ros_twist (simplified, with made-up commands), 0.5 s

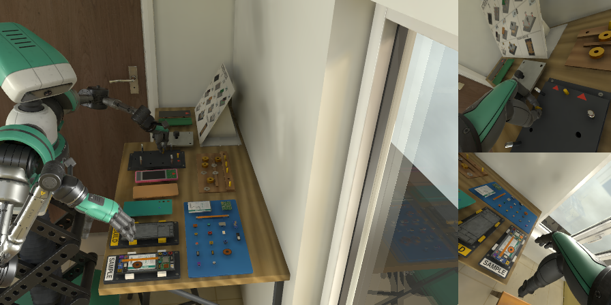R 322 -435 1029, 0 0 -100, 100 0 0, 96, tips 15 -12 123, 21 106 124, 4 106 125, -13 107 122, -28 104 102. L 457 288 883, 1 0 -100, -58 -82 0, 0, tips 15 -37 124, 17 -55 125, 7 -45 63, -10 -42 56, -22 -42 51. Base. Camera 495 -1339 1761, 13 87 -48, 99 -14 3

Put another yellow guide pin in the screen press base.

right_twist: {linear: {x: 0.000, y: 0.000, z: 0.000}, angular: {x: 0.00, y: 0.00, z: 0.00}}
right_gripper: {position: 0.096}
right_thumb: {thumb_x: 0.000, thumb_y: 0.000, thumb_z: 0.000}
right_index: {index_x: 0.000, index_y: 0.000, index_z: 0.000}
right_middle: {middle_x: 0.000, middle_y: 0.000, middle_z: 0.000}
right_ring: {ring_x: 0.000, ring_y: 0.000, ring_z: 0.000}
right_little: {little_x: 0.000, little_y: 0.000, little_z: 0.000}
left_twist: {linear: {x: -0.001, y: 0.000, z: -0.012}, angular: {x: 0.00, y: 0.00, z: 0.00}}
left_gripper: {position: 0.001}
left_thumb: {thumb_x: 0.000, thumb_y: 0.000, thumb_z: 0.000}
left_index: {index_x: 0.000, index_y: 0.000, index_z: 0.000}
left_middle: {middle_x: 0.000, middle_y: 0.000, middle_z: 0.000}
left_ring: {ring_x: 0.000, ring_y: 0.000, ring_z: 0.000}
left_little: {little_x: 0.000, little_y: 0.000, little_z: 0.000}
cmd_vel: {linear: {x: 0.000, y: 0.000}, angular: {z: 0.000}}
